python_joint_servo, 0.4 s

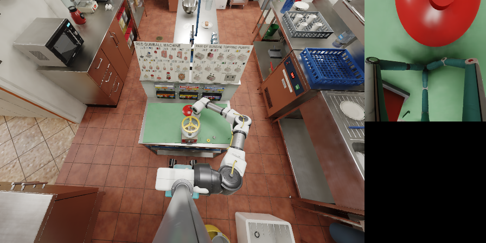R joints 72 30 -99 75 -102 69 -50, 546 -97 872, 0 0 -100, 15 -99 0, 9, tips 0 -10 167, 10 6 168, -10 6 168. Torso joints 524. Base. Camera 35 -3 2025, 40 3 -92, 6 -100 0
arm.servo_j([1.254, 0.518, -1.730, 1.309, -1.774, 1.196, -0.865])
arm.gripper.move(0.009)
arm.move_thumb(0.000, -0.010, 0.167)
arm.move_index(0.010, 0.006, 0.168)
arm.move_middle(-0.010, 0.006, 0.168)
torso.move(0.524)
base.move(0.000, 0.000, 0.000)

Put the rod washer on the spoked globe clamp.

arm.servo_j([1.253, 0.518, -1.730, 1.307, -1.774, 1.195, -0.867])
arm.gripper.move(0.000)
arm.move_thumb(0.000, -0.009, 0.167)
arm.move_index(0.006, 0.003, 0.166)
arm.move_middle(-0.006, 0.004, 0.166)
